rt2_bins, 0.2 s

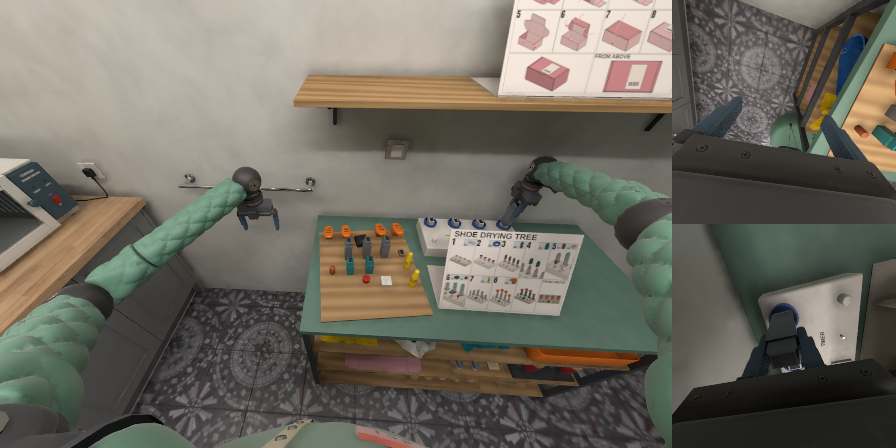R 951 -714 972, -1 0 -100, -100 -1 1, 36. L 760 328 1006, 0 0 -100, 6 -100 0, 110. Base. Camera 149 3 1637, 71 5 -70, 6 -100 0

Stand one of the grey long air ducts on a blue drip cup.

0 128 128 125 128 128 128 191 128 128 128 128 128 128 0 128 128 128
